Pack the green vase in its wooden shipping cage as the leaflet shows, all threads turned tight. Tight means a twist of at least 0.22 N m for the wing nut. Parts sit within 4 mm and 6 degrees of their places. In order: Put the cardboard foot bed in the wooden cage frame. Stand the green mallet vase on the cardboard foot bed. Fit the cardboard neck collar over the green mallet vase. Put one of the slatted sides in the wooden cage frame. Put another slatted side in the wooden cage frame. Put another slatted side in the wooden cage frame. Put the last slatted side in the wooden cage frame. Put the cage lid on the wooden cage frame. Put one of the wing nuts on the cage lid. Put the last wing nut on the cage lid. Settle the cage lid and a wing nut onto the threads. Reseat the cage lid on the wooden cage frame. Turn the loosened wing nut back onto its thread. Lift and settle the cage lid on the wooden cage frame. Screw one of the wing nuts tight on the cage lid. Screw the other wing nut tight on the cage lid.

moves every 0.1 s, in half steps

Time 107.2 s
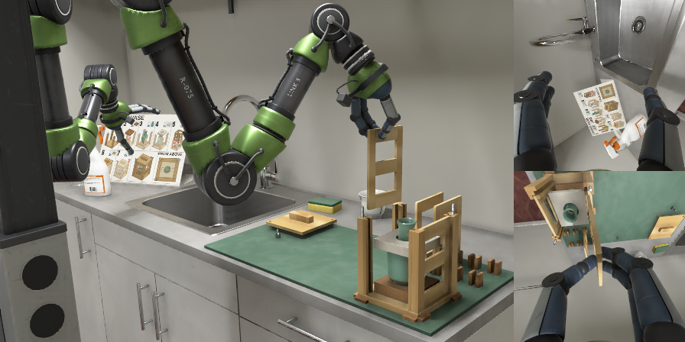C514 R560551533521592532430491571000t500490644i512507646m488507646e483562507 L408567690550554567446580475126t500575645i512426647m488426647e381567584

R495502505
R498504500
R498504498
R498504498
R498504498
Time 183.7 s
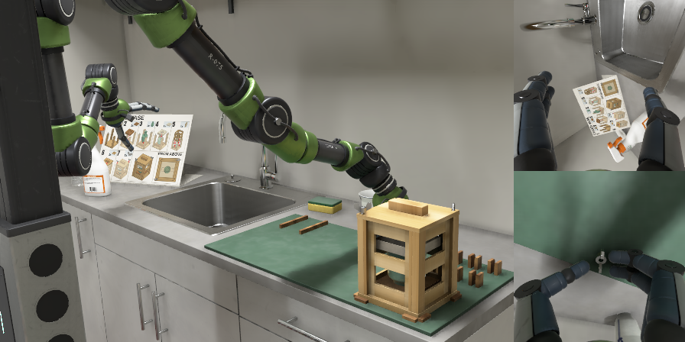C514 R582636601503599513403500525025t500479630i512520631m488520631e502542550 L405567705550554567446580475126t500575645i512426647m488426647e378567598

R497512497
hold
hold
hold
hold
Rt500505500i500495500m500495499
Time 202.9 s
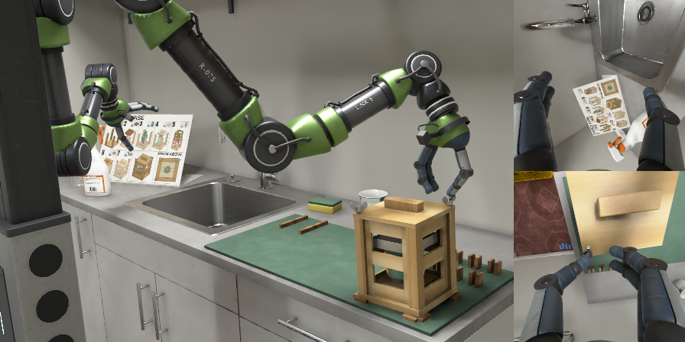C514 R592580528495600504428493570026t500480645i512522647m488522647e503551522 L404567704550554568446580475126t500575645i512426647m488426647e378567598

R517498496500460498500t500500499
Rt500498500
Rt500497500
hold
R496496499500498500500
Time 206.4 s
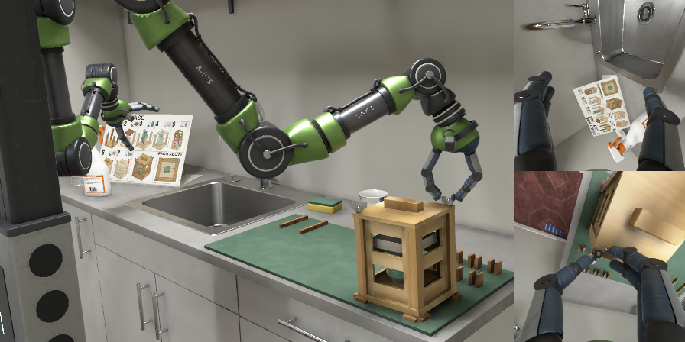C514 R595583526493600501405493530027t500479645i512522647m488522647e501553518 L405567705550554567446580475126t500575645i512426647m488426647e378567598

R497526485500496498500t500498500
R496512481500542498500
R490502481500572498500i500499500
R485502484500584498500i500499500
R479502493500586500500
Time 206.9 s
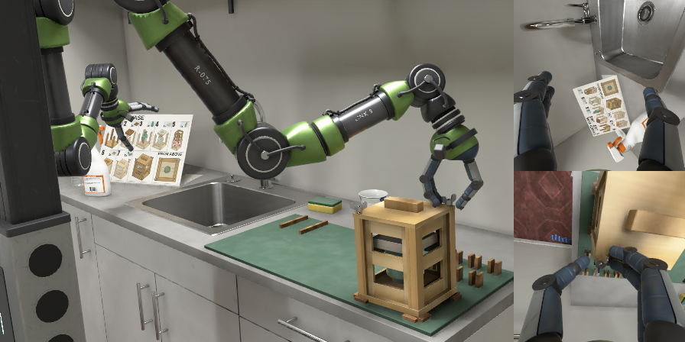C514 R593585523495600504420494560028t500477645i512522646m488522647e500553518 L404567705550554567446580475126t500575645i512426647m488426647e378567598

R477502501500586500500
R478502514498586500500
R482502525498586500500m500501500
R492502533498586502500
R500498535500580502500
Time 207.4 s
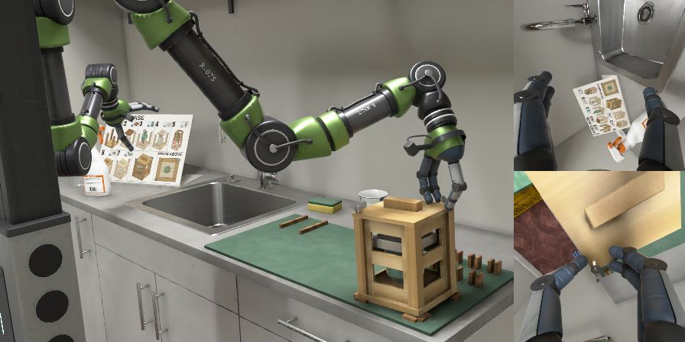C514 R591585526499600506470494595032t500473646i512522646m488521646e503551521 L405567704550554567446580475126t500575645i512426647m488426647e378567598

R498488526500544502500
R491478514500502502500
R487470503500452502500t500508499
R490468498502420500500t500509499
R508474494502396500500
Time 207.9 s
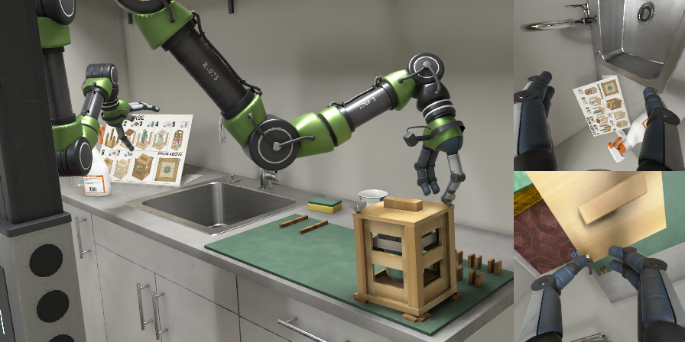C514 R590581528496600506455493589030t500475646i512522646m488522646e504550523 L405567705550554568446580475126t500575645i512426647m488426647e378567598

R524484493500390498500t500507499
R526494494500418498500
R518498494498456498500t500499500
R507498497500486498500t500497500
Rt500496500
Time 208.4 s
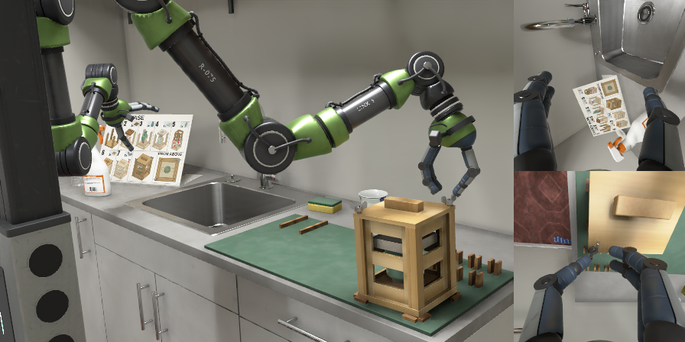C514 R594580527495600503421494561026t500479645i512522646m488522646e503551521 L405567705550554567446580475126t500575645i512426647m488426647e378567598

Rt500497500
R496498499500498500500
R497498497500488500500
R499500496500476500500
R500502492500458500500
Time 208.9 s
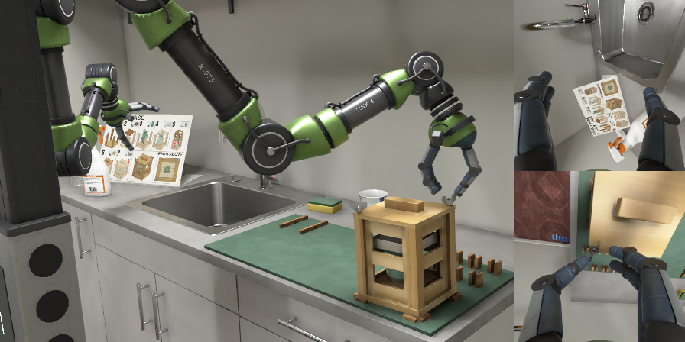C514 R594580527494600503416494554029t500476645i512522646m488522646e502552520 L405567705550554567446580475126t500575645i512426647m488426647e378567598

R503504488500442500500
R501502488500442500500t500501500
R500502490500452498500
R499504494502470498500
R498510498
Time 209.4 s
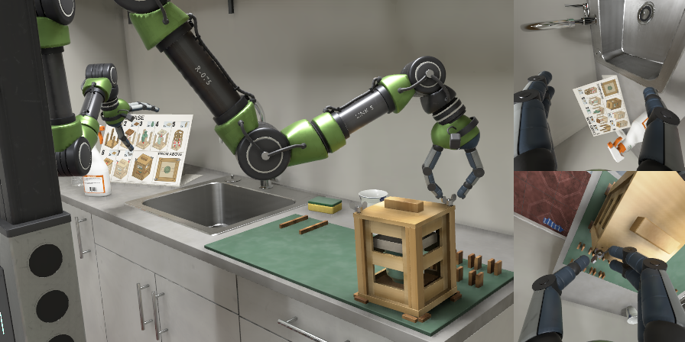C514 R595581525494600501403494522028t500477645i512522646m488522646e500553517 L405567704550554567446580475126t500575645i512426647m488426647e378567598

R498522500
R498532500500502500500
R497528493500526500500
R497516485500552500500
R494504482500574500500
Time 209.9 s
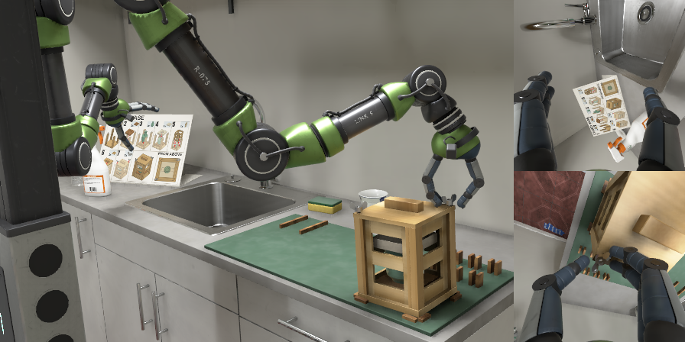C514 R594585524494600503408493538028t500477645i512522646m488522646e500554517 L405567705550554567446580475126t500575645i512426647m488426647e378567598

R488502483500582500500
R479502491498586500500
R475502500498586500500
R476502513498586500500
R480502524500586500500i500502501
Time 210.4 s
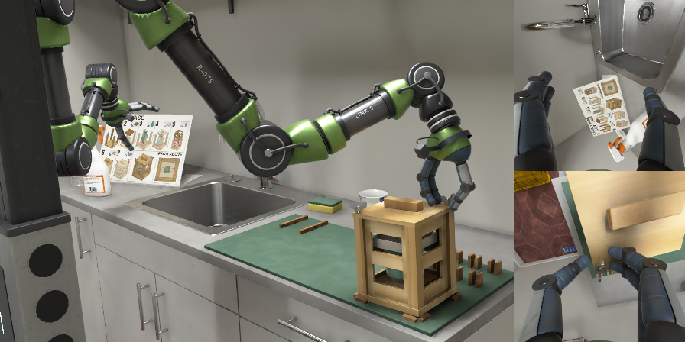C514 R591585524497600506447493585027t500477645i512520646m488521646e501552520 L405567704550554567446580475126t500575645i512426647m488426647e378567598

R490502533500586500500m500501501
R498500536500580500500
R498488528498548502500
R491478514500504502500
R487472505500456502500t500508499
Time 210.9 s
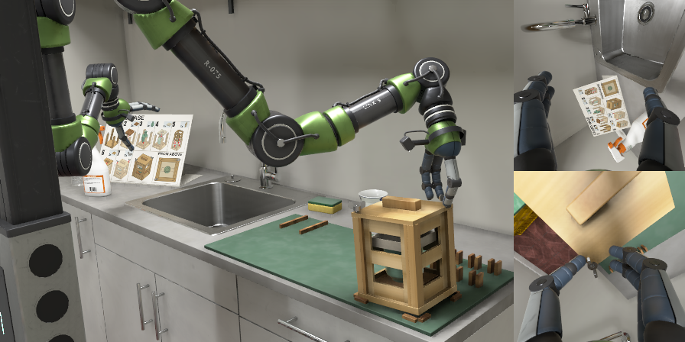C514 R591583528499600506480494598033t500472646i512522647m488522647e506549523 L405567704550554567446580475126t500575645i512426647m488426647e378567598

R488468499502422502500t500508499
R506474493502396500500t500507499
R525484491502382500500t500507499
R530500486500378498500
R524512483500384498500t500500499
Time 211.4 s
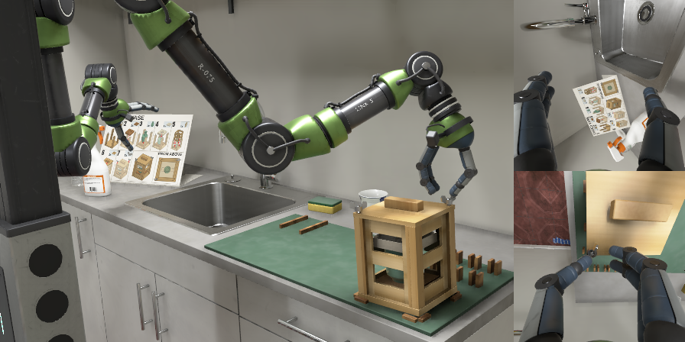C514 R593580527494600503417493555024t500481645i512522647m488522647e502552521 L404567704550554567446580475126t500575645i512426647m488426647e378567598

R514526485500408498500t500497500
R505534487500440498500
R499528487500492498500t500498501
R496516483500538498500t500498501
R490504481500570498500t500499500i500498499
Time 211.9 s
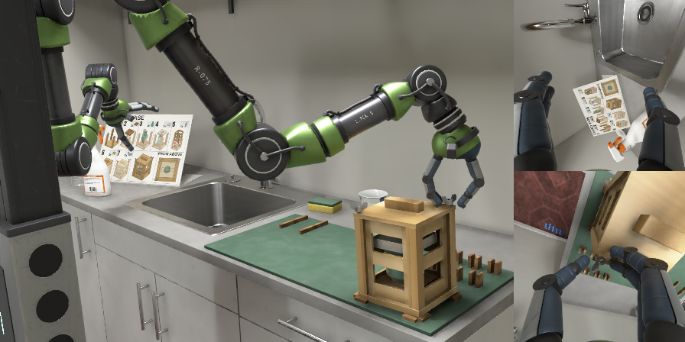C514 R595585524494600502408493538028t500477646i512522647m488522647e500554517 L404567705550554567446580475126t500575645i512426647m488426647e378567598

R486504482500582500500
R479502491500586500500
R477502501500586500500
R476502513498586500500
R480502524498586500500
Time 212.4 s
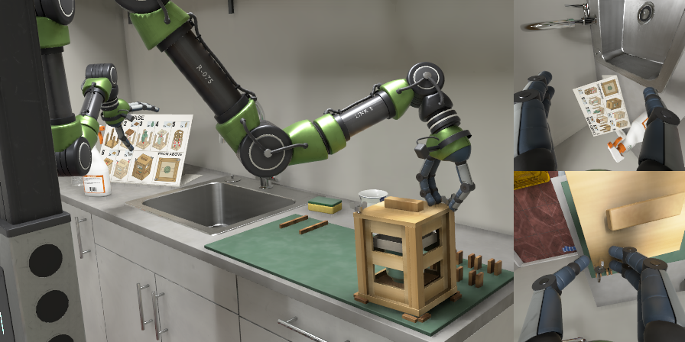C514 R591585524497600506446493584027t500477645i512521646m488521646e501553520 L405567704550554567446580475126t500575645i512426647m488426647e378567598

R490502533498588500500
R500500537498582502500
R498490526500548502500
R491478514500506502500t500506500
R487472503502456502500t500508499
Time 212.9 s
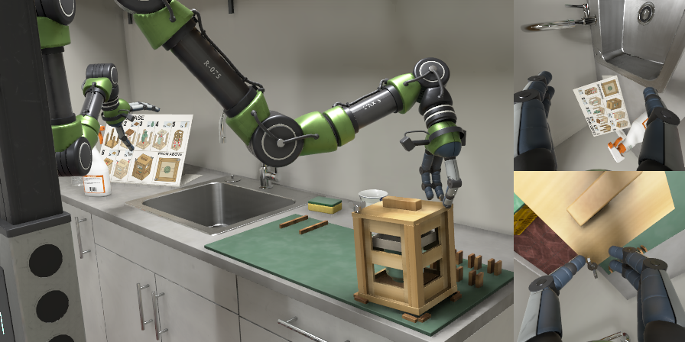C514 R591583528499600506479494598033t500472646i512521646m488522647e506549523 L405567704550554567446580475126t500575645i512426647m488426647e378567598

R488468499502422500500t500509499
R506474493500398500500
R524482493500388498500t500507499
R528492492500414498500
R520496494500452498500t500500499
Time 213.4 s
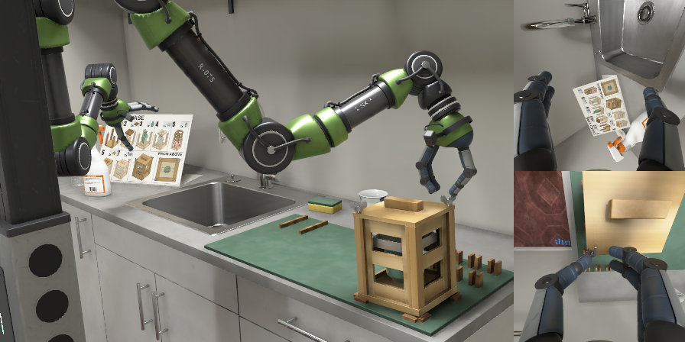C514 R593580527495600504423493563024t500481645i512521646m488522647e503552521 L404567704550554567446580475126t500575645i512426647m488426647e378567598

Rt500497500
hold
R496498499t500497501
hold
R497498497500490500500t500499500
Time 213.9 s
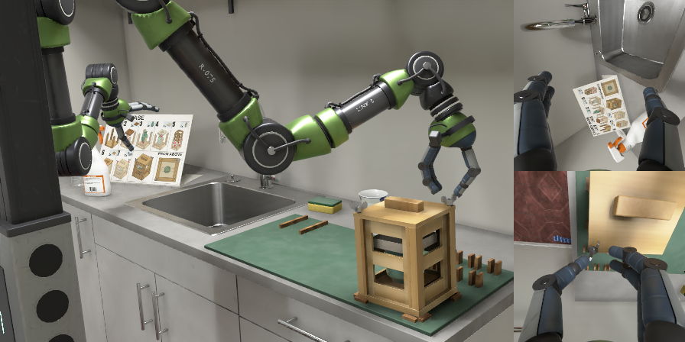C514 R594580527495600504420494560028t500477646i512521646m488522647e502552520 L405567705550554567446580475126t500575645i512426647m488426647e378567598

R499500496500478500500
R500502492500458500500
R500504490500444500500
R501502488500442500500
R502500490500450500500
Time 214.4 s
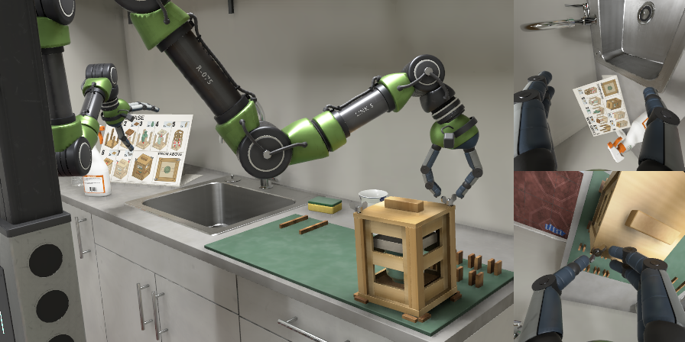C514 R594580526494600502405493531028t500477645i512521646m488522647e501553518 L405567704550554567446580475126t500575645i512426647m488426647e378567598

R501502494500468498500
R498508498
R496520499
R496532499
R497530493500522500500i500500501
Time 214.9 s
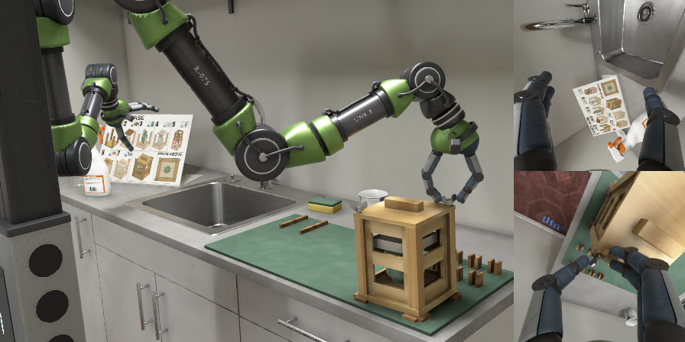C514 R594584525494600501403494521029t500477645i512523646m488522647e499554517 L405567705550554567446580475126t500575645i512426647m488426647e378567598

R499520485500550500500
R496506483500574500500i500499500
R488504483500582500500
R479502491500586500500
R476502499500586500500
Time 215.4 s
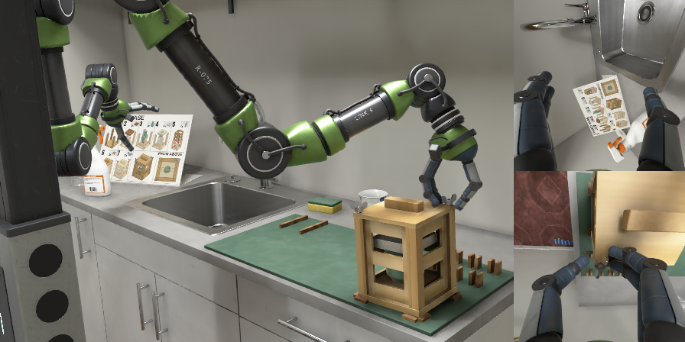C514 R593585523495600505427493568028t500477645i512521646m488522646e500553518 L405567705550554567446580475126t500575645i512426647m488426647e378567598

R477502511498586500500m500499500
R481502522498586500500
R490502533498586500500m500501500
R498500536500582502500i500502500
R500490529i500501501
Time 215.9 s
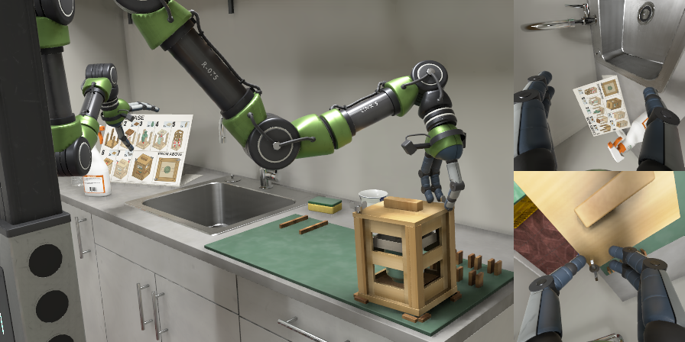C514 R591585527500600506480494598033t500472646i512522646m488522646e505550522 L405567704550554567446580475126t500575645i512426647m488426647e378567598

R492480517500514502500t500506499i500501500
R487472505500470502500t500508499
R485468501502440500500t500504499i500497500m500498500
R491474496502430500500t500500499i500495500m500496500
R500484492500434500500
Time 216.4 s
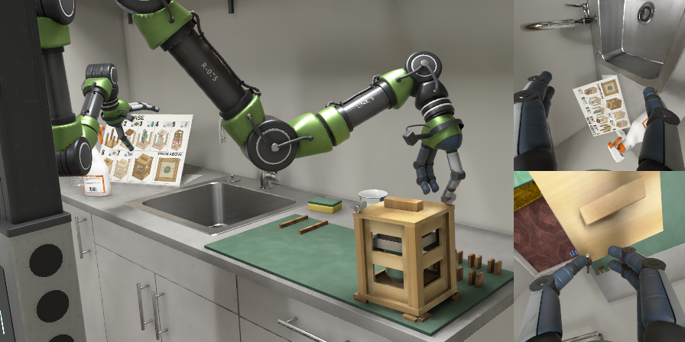C514 R590580528497600506454494589030t500473645i512520647m488520646e504551523 L405567705550554568446580475126t500575645i512426647m488426647e378567598

R509494488500430500500t500499500i500495500m500496500
R520500486500416500500t500506499i500497499m500498499
R524502485500404500500t500501500i500498500m500499500
R526500483500400498500t500505500m500499500
R520500484500412498500t500504501m500499501
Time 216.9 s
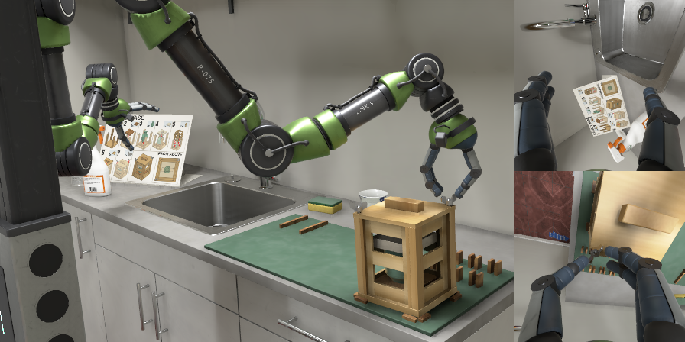C514 R594580525494600502410493543023t500477645i512516647m488517646e501552519 L405567705550554567446580475126t500575645i512426647m488426647e378567598

R515498487500430498500
R508498492500456498500t500505500
Rt500506498i500493498m500496499
R503502497
Rt500501500i500496499m500501500
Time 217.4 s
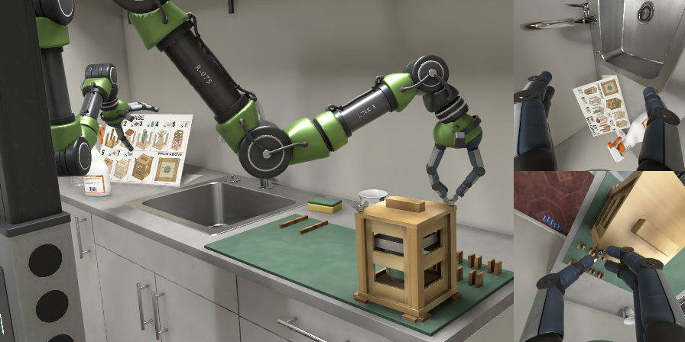C514 R596580524494600501402494518015t500484644i512519647m488514646e501553517 L404567705550554567446580475126t500575645i512426647m488426647e378567598

Rm500502500
Ri500496499m500502501
R498508498i500495499
R498520498i500494498
R498530498i500493498
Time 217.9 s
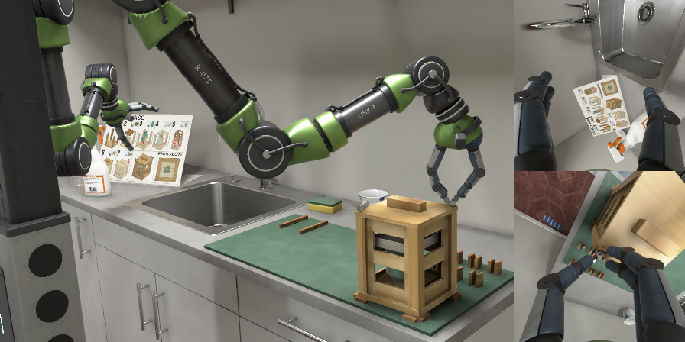C514 R596581524494600501402494518018t500483645i512519647m488516647e501553517 L404567705550554567446580475126t500575645i512426647m488426647e378567598

R498536498i500493499
R500532498i500492499
hold
R502508500502514498500i500495499m500498499
R500508500502538500500
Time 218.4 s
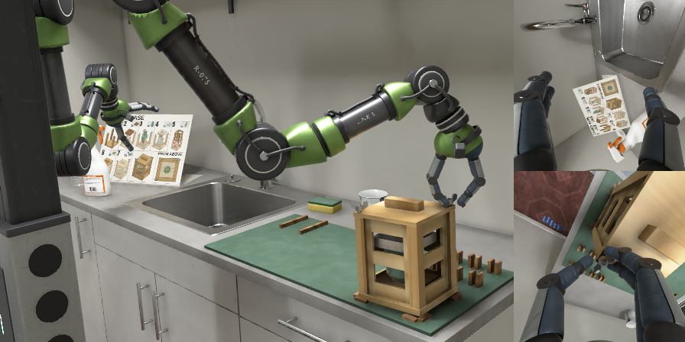C514 R596585524494600502403494522017t500483645i512515646m488518647e500553517 L404567705550554567446580475126t500575645i512426647m488426647e378567598

R502508498500558500500m500498499
R504508499500568500500m500497499
R504506499500572500500
R505506497500572500500i500501501
R503506497498574500500i500503502m500496499
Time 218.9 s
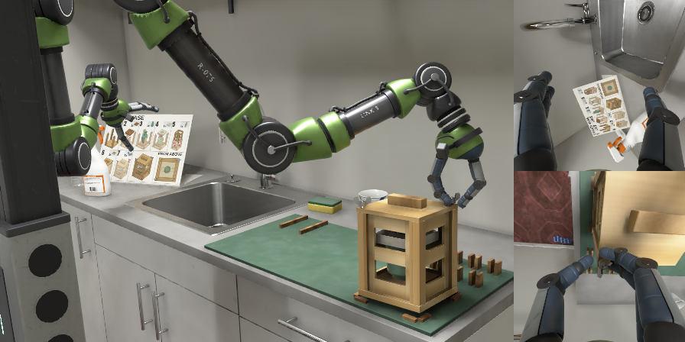C514 R596585524495600505424493564014t500483645i512509644m488519647e503551519 L404567705550554567446580475126t500575645i512426647m488426647e378567598

R503506495498572500500i500506503m500495499
R501506496498572500500i500507503
R501506494498572500500i500509504m500493499
Ri500510504
R502506498498512500500i500512504m500492499
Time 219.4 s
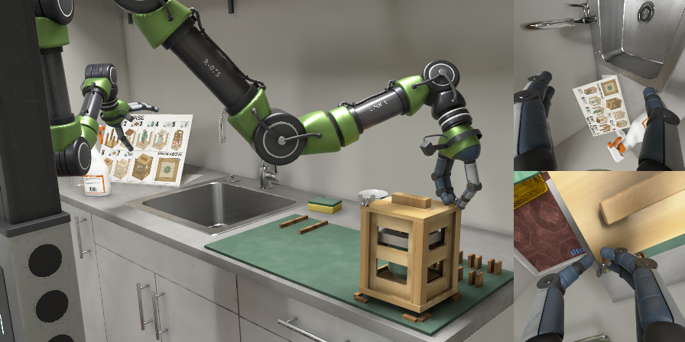C514 R597585523498600506459494591014t500483645i512510645m488517647e508548521 L404567705550554567446580475126t500575645i512426647m488426647e378567598

R500506500500480500500i500513504
R500506500500468500500i500512504
R498504500500474500500i500511503
R500504500i500509503
R500496500
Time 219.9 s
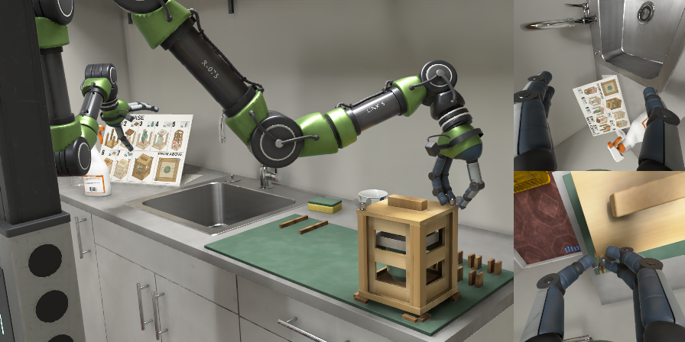C514 R597585523496600505444493583017t500483645i512518647m488515647e507549520 L404567705550554567446580475126t500575645i512426647m488426647e378567598

R500486500i500506502m500497499
R498478500i500505502
R498470500500500498500i500502501
R497472497500492498500t500501500i500499500
R495482497500478498500i500497499m500499499
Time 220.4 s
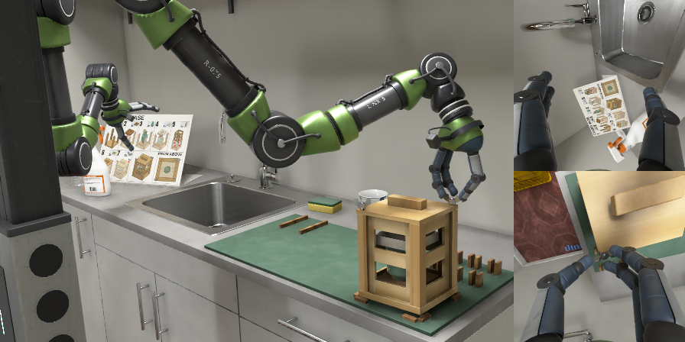C514 R597581523497600505442494581018t500483645i512522649m488512646e507548520 L405567704550554568446580475126t500575645i512426647m488426647e378567598

R493494494500456500500i500496498m500502500
R494500492500436500500i500495498m500503501
R494502490500422500500m500503501
R492500490500416500500i500497499
R490502491500424500500
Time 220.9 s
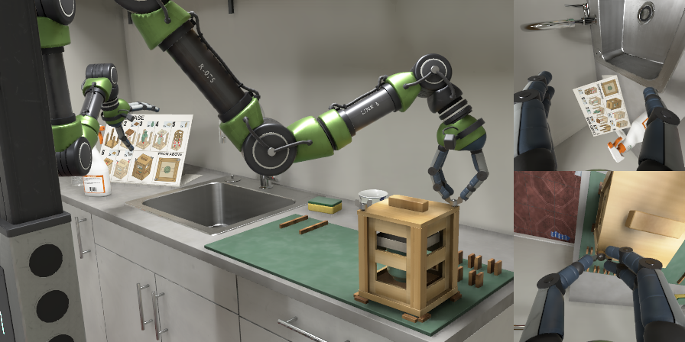C514 R596580522494600503410494544017t500482646i512517647m488513646e503552518 L405567704550554567446580475126t500575645i512426647m488426647e378567598

R489502493500438500500m500504501
R491502494500458500500
Rm500505501
Rt500503499m500505501
R492502498500498500500m500506502
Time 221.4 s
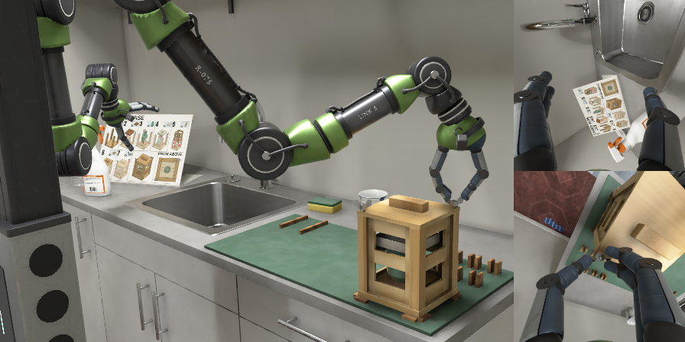C514 R596580521494600501402494521017t500481646i512517647m488514646e501553516 L405567705550554567446580475126t500575645i512426647m488426647e378567598

Rt500504499
Rm500506502
Rt500504499m500507502
R492508500
R492520500t500505499
R490530500m500507502
R490538500t500504499i500499500
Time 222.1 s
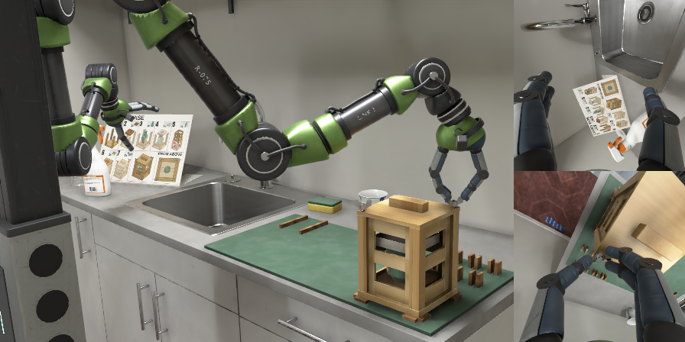C514 R596581521495600501402495521018t500482646i512517647m488516646e500553516 L405567704550554567446580475126t500575645i512426647m488426647e378567598

R492538500t500501499i500495500m500498501
R498516500t500498500m500497499
Ri500495500m500498499
Rt500505498i500496498m500494498
R502510498t500517493i500488495m500486495
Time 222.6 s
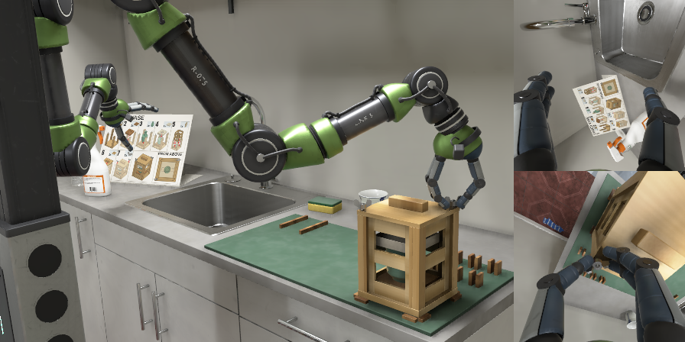C514 R595585521494600501402494521016t500483645i512513646m488518647e499554516 L404567705550554567446580475126t500575645i512426647m488426647e378567598

Rt500526487i500481491m500479491
R500508498502512500500t500526486i500482492m500478491
R494506499502532500500
R492504498500548500500t500518490m500480492
R492504500500556500500
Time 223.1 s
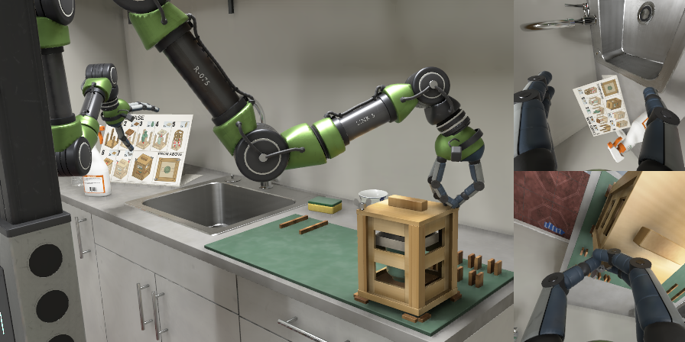C514 R595586521494600503406493534000t500496640i512500641m488513644e500554516 L405567705550554567446580475126t500575645i512426647m488426647e378567598

R496504499498558500500t500516491m500481493
R500504500498560500500i500491496
R502502500498560500500i500490495
R502502500500560500500t500513493i500490496
R502504498500562500500m500485494
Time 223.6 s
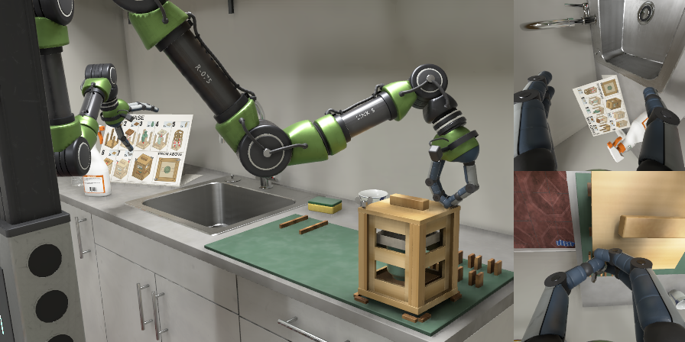C514 R594586522496600505428494569000t500498639i512501641m488509643e502552519 L404567705550554567446580475126t500575645i512426647m488426647e378567598

R500504498500562500500
R500504498498562500500t500512493i500491496m500486495
R500504500498560500500t500511494i500492497
R502504498498548500500m500487496
R502504498500530500500t500510495i500493497m500488496
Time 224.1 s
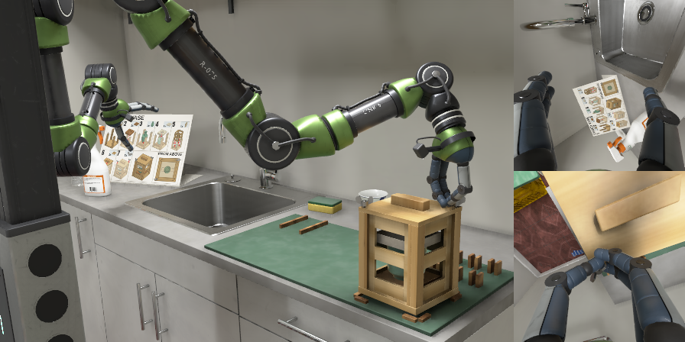C514 R593586522498600506463494593000t500498640i512501642m488508643e506549520 L404567705550554567446580475126t500575645i512426647m488426647e378567598

Rt500509495i500493497m500489496
R503504497t500508496i500494498m500490497
Rt500507497i500495498m500491497
Rt500506498i500496499m500493498
R503504497500490500500t500503498i500498499m500496498
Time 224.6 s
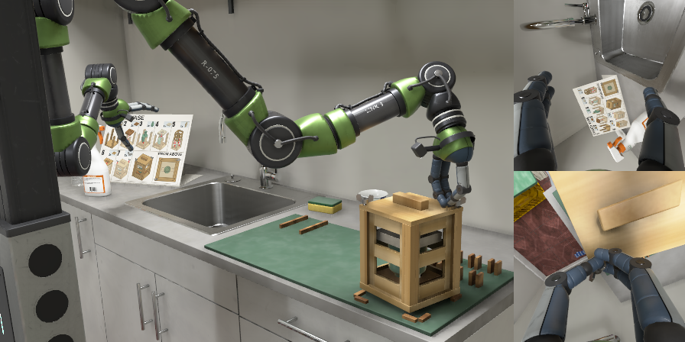C514 R594586523498600506468494595000t500497641i512502643m488508644e506549521 L404567705550554567446580475126t500575645i512426647m488426647e378567598

R503504495500466500500t500501500i500499500m500499500
R503506495500446500500t500499500i500501500m500501500
R504504493500440500500t500497500i500502500m500503500
R503504495500450500500t500496500i500504500m500504500
R503502497t500496500
